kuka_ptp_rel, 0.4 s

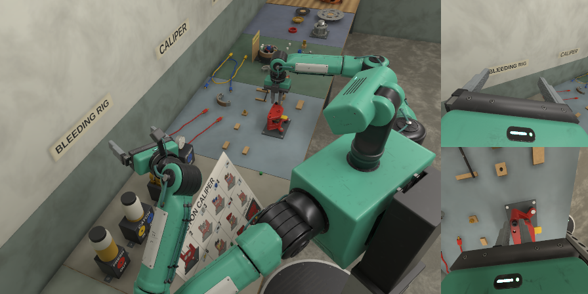R joints 88 45 -89 84 -91 89 99, 668 -303 114, 0 0 -100, -87 -50 0, 21. L joints 9 74 45 141 58 -76 -150, 444 438 499, 99 9 -7, 7 -97 -22, 110. Torso joints 630. Base. Camera -224 613 1099, 59 -39 -71, -60 -80 -6

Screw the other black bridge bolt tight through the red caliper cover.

R: PTP_REL {A1 2.04, A2 0.07, A3 1.01, A4 -0.20, A5 1.18, A6 2.58, A7 -0.28}
